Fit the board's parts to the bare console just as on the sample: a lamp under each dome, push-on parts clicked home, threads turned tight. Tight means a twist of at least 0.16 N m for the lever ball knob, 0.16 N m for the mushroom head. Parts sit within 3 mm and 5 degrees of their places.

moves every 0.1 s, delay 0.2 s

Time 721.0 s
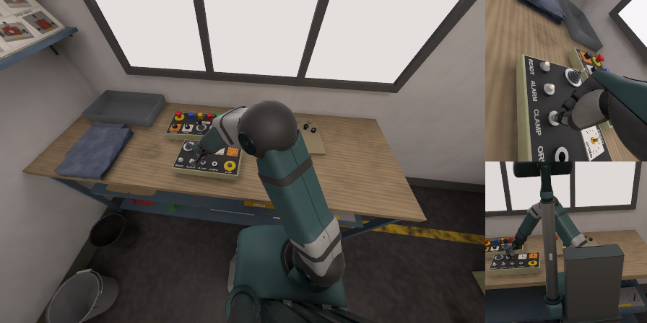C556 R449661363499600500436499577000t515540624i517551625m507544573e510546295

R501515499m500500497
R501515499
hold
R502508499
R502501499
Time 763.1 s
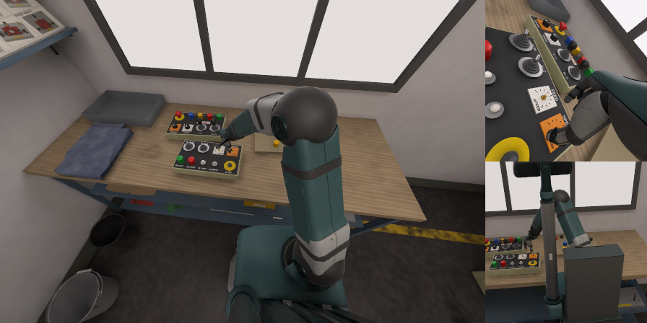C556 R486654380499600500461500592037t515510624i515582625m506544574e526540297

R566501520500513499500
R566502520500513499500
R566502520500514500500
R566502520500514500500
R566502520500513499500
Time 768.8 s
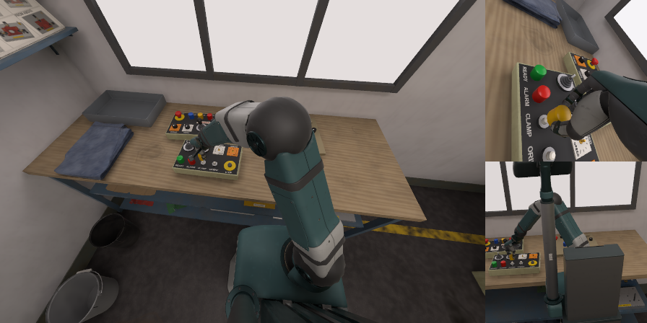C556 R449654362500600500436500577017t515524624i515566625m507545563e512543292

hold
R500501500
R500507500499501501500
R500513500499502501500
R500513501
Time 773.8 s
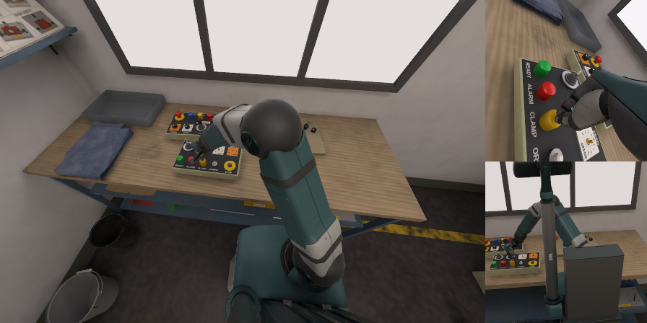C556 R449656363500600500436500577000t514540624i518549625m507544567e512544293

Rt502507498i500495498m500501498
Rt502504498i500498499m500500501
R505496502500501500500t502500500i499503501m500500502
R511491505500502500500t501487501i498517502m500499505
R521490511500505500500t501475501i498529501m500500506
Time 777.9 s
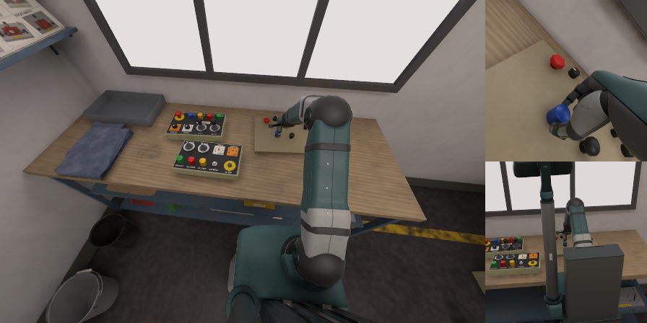C556 R554671418500600500508500600019t515522625i516570625m506543574e550561322

Rt500505499i500495499
Rt501510497i501490497m500500497
Rt501515496i502486496
Rm500500497
Rt501515496i502486496m500500497
Rm500500497
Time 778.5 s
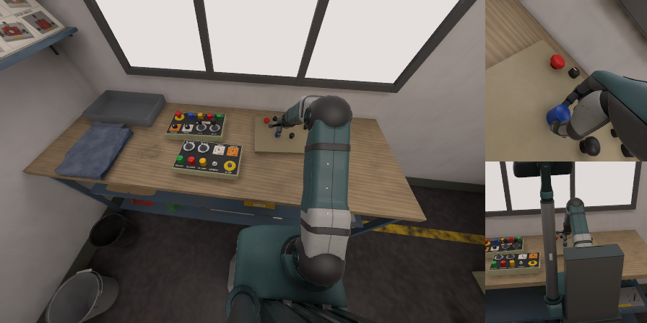C556 R554671418500600500508500600016t515525624i516567625m506543572e550561322

Rt501514497m500500497
hold
R498494499m500500497
R494486496500499500500
R483482489500497500500i501486496m500500497
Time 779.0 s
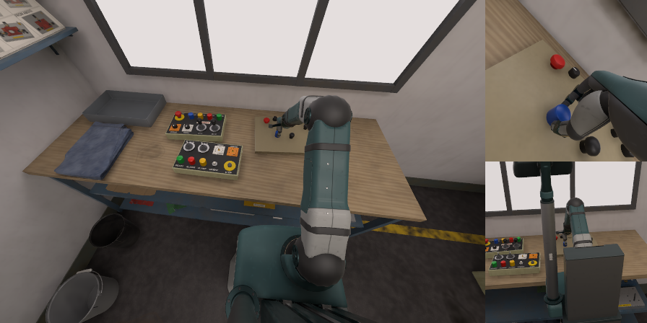C556 R554671418500600500508500600015t515525624i516567625m506543568e550561322

R471483481500495500500
R459486473500493500500
R450488467500491500500t502515496m500501499
R444489464500489500500
R442490463499489500500
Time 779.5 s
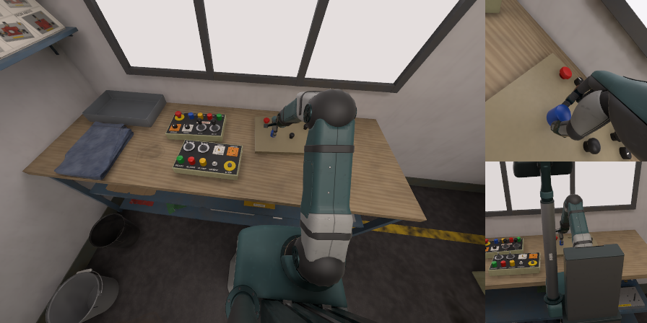C556 R540663409500600501499499600015t515525624i515567625m506544564e544550313

R442490463499488500500
R442490463500488500500
R442490463500488500500
R441490463499487501500
R441490463499487500500
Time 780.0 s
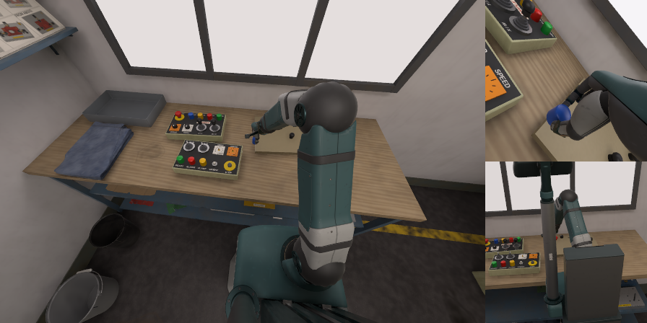C556 R512657390500600501479499598016t515525624i515567625m506544563e534541301

R441490463499486500500
R440490462500486500500
R440490462500486501500
R445493465499487501500
R452497469499489500500
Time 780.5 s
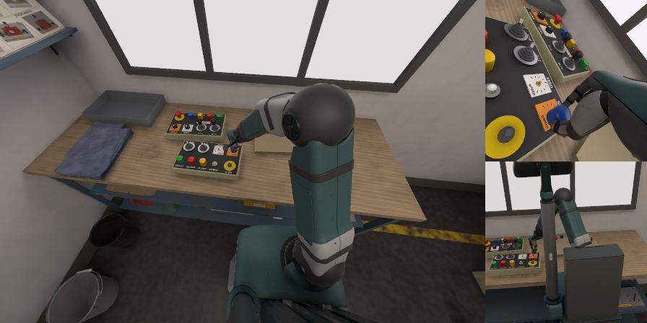C556 R486653374500600501458500591016t515525624i515567625m506544563e527538293

R464504478499492500500
R477511486500495501500
R488512492
hold
hold
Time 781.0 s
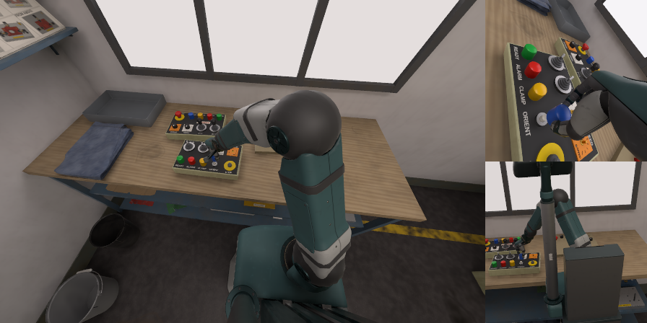C556 R465654361500600500442500582016t515525624i515567625m506544563e520538289

Rt500514497m500501499
R499500500
R499505501
R500511501
R500513501
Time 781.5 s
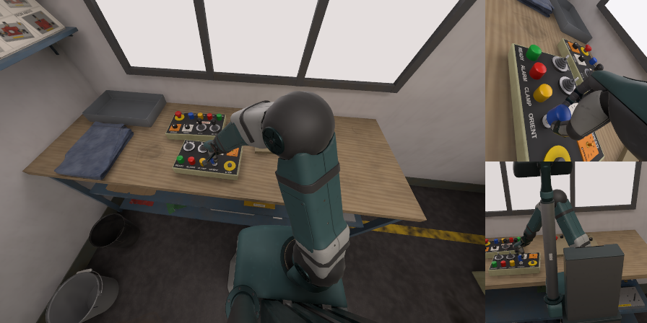C556 R464655360499600500442500582016t514525624i515567625m506545563e519538290

R500511501
R500509500501500501500
R501509500
R501509500
R500509500
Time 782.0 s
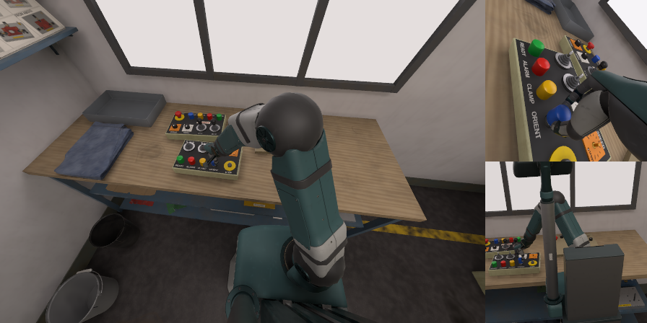C556 R464661360499600501443499582016t514525624i515567625m506545562e517541293

R500507500
hold
hold
hold
R500500500t501510498i501491498
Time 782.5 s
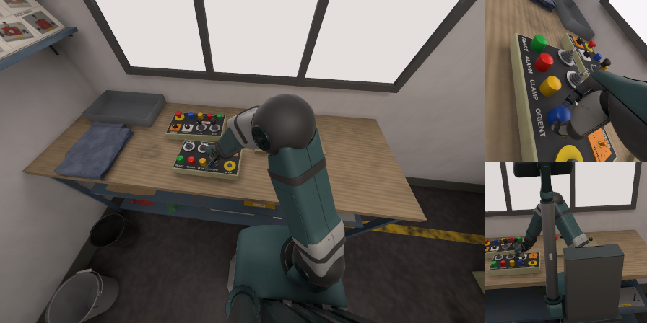C556 R464664360499600501443498582016t514525624i515567625m506545562e516542294

R500498500t500502500i500498500
R500494500t500498500i500502500
R500490500t500496500i500503500
R500485500499500499500t500496500i500504500
R500482499i500503500
R501487499m500499505
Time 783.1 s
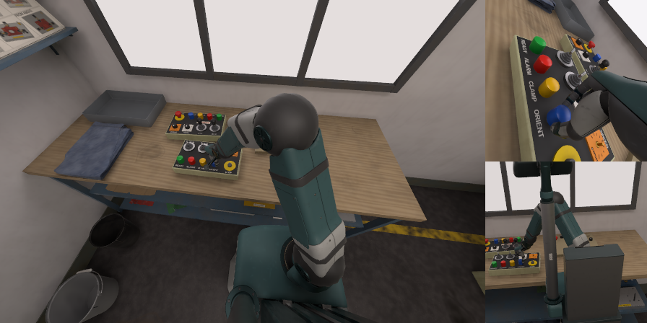C556 R464662360499600501443499582020t514522624i515569625m506545562e517541293

Rt501500500i500502500m500499506
Rm500500506
Rm500500506
Rt501506500i501495500m500499506
R500500501
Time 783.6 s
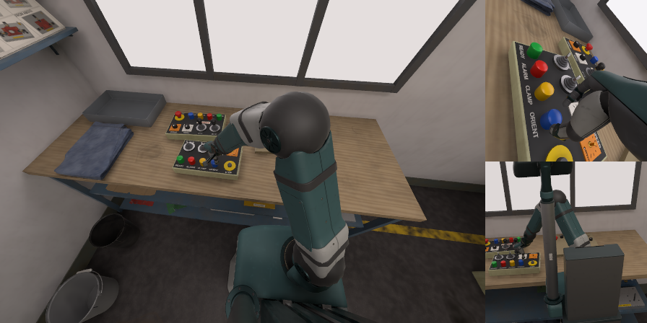C556 R464657360500600500443500582024t514520624i515573625m506545569e519539290

R499501503i500495500
R500502502t500505500i500495500m500500501
R500502501t500504500i500495500
R500501500t500504500i500495500
R500501500t500504500i500495500
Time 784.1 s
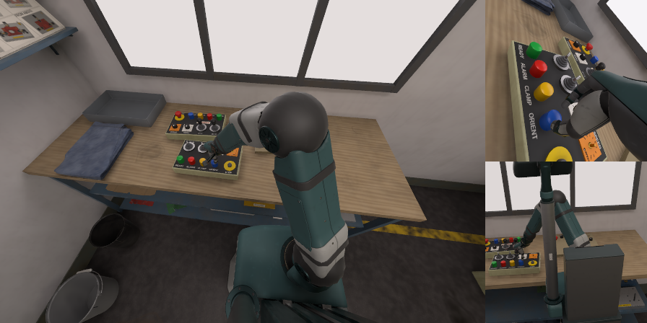C556 R464657361500600500443500582014t515526624i515568626m506543574e518539291

R500502500t500504500i500495500
Rt500505500i501494500
R500502500t500505500i501494500
R500503500t500505500i501494500
R500505500t499505500i500494500
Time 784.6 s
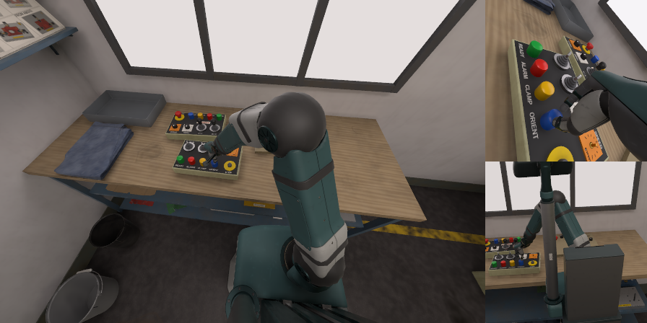C556 R464658361500600500443500582003t516533625i516559626m506543574e518540291

R500507500t499505500i500494500
R501510500t500506499
R501513500t500506499
R500516500t501508498i501493498m500500499
R500518500t501513496i502488496m500500497
